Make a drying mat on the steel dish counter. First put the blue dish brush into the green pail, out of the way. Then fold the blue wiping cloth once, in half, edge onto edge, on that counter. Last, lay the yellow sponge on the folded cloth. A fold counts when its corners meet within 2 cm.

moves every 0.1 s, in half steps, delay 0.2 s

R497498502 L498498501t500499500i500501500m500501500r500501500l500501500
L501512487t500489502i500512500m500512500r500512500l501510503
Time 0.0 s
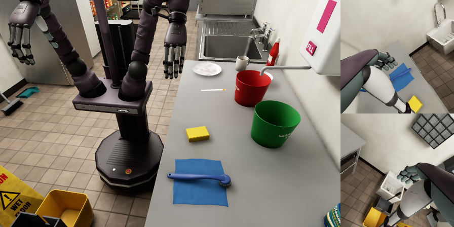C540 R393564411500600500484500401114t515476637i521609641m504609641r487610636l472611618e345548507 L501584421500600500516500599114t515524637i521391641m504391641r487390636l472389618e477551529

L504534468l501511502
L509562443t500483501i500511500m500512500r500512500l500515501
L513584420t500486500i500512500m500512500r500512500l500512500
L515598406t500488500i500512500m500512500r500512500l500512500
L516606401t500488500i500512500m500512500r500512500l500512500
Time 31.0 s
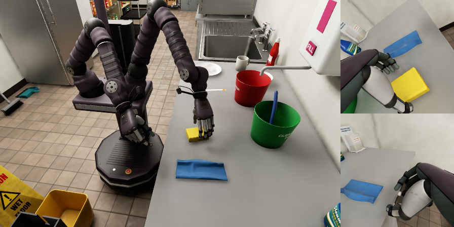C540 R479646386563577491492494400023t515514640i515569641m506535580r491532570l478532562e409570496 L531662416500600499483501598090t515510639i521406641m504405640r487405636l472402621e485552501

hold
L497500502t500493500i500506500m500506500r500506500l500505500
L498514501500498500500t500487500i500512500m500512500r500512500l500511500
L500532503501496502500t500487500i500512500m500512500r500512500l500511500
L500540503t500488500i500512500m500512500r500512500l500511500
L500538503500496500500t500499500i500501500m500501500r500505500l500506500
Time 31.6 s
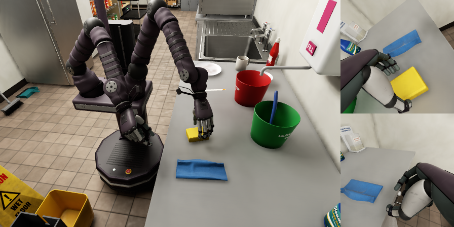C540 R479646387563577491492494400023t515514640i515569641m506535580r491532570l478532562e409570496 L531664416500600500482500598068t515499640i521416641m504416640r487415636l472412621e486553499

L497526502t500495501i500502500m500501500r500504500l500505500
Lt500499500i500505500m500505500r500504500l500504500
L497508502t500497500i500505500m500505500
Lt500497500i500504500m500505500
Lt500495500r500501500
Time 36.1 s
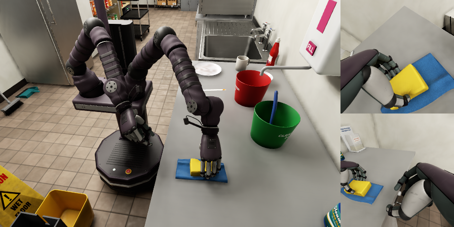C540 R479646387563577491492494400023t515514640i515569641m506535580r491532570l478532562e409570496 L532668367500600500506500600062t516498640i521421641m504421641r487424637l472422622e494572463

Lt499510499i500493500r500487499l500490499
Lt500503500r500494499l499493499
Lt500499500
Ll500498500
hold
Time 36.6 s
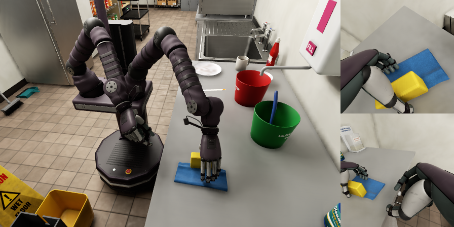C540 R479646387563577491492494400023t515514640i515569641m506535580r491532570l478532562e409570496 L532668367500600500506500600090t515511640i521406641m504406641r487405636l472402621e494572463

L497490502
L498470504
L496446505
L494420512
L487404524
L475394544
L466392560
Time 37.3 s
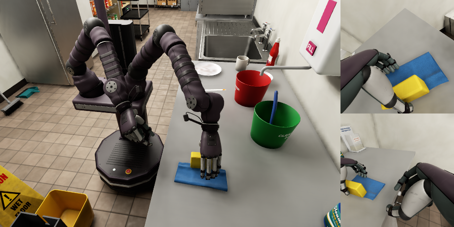C540 R479646386563577491492494400023t515514640i515569641m506535580r491532570l478532562e409570496 L531660368500600500506500600090t515511639i521406641m504406641r487405636l472402621e492568467

L462398571
L462410568
L468428556
L477448540
L486468525
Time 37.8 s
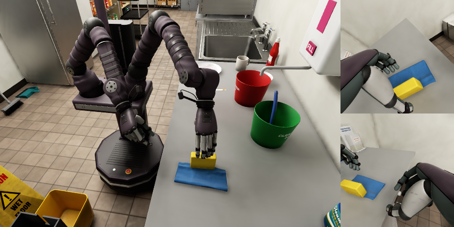C540 R479646387563577491492494400023t515514640i515569641m506535580r491532570l478532562e409570496 L525641379500600500506500600090t515511639i521406641m504406641r487405636l472402621e487557483

hold
hold
hold
hold
L509518481500502500500
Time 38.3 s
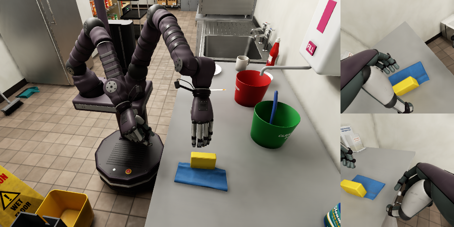C540 R479646386563577491492494400023t515514640i515569641m506535580r491532570l478532562e409570496 L523636383500600500506500600090t515511639i521406641m504406641r487405636l472402621e486556486

L523542460500504500500
L536572436500506500500
L543590426498508501500
L535600439
L525600456
L510580469
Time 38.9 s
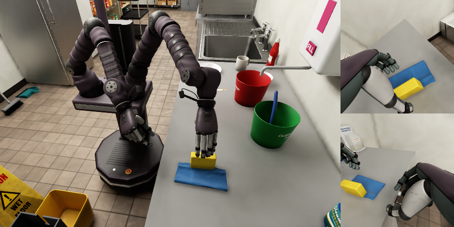C540 R479646386563577491492494400023t515514640i515569641m506535580r491532570l478532562e409570496 L529647373500600501510499600090t515511639i521406641m504406641r487405636l472402621e491564472

L502554472
L498524472
L495504472
L495492472
L493486473
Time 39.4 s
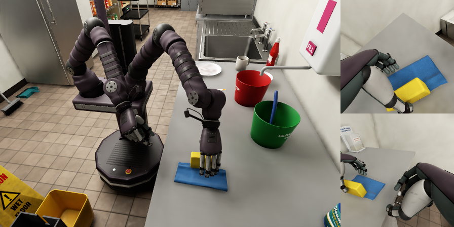C540 R479646387563577491492494400023t515514640i515569641m506535580r491532570l478532562e409570496 L531660366499600500510500599090t515511639i521406641m504406641r487405636l473402621e493571464

L494486475
L496486473
L496488473
L495488472
L495484472
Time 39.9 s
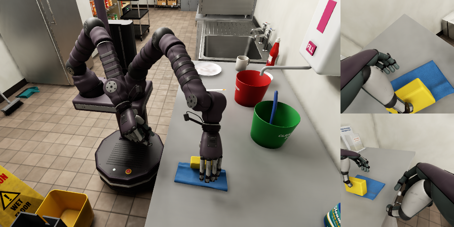C540 R479646387563577491492494400023t515514640i515569641m506535580r491532570l478532562e409570496 L530658360499600500510500599090t515511639i521406641m504406641r487405636l473402621e493573460

L496470473
L499446484
L503424500
L516410526
L526408548
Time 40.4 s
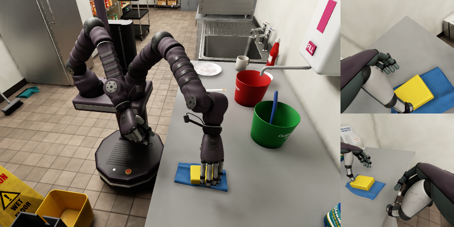C540 R479646386563577491492494400023t515514640i515569641m506535580r491532570l478532562e409570496 L530653355499600500511500599090t515511639i521406641m504406641r487405636l473402621e491575458

L531422554
L524440549
L515462531
hold
hold
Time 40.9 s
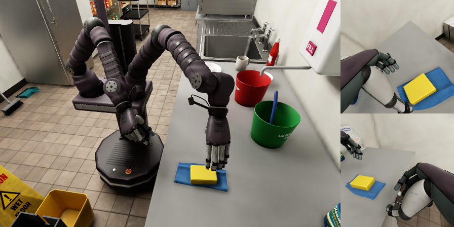C540 R479646387563577491492494400023t515514640i515569641m506535580r491532570l478532562e409570496 L535638363500600499510501599090t515511639i521406641m504406641r487405636l473402621e492569465

hold
hold
hold
hold
hold
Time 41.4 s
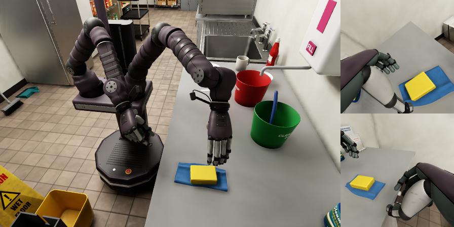C540 R479646386563577491492494400023t515514640i515569641m506535580r491532570l478532562e409570496 L535637364499600500510500599090t515511639i521406641m504406641r487405636l473402621e492569466

hold
hold
hold
hold
hold
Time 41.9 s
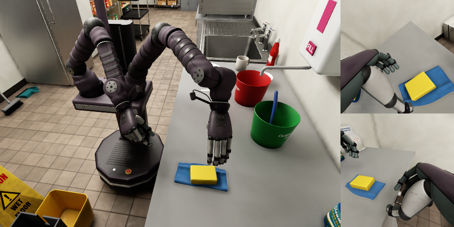C540 R479646387563577491492494400023t515514640i515569641m506535580r491532570l478532562e409570496 L535637364499600500510500599090t515511639i521406641m504406641r487405636l473402621e492569466

done
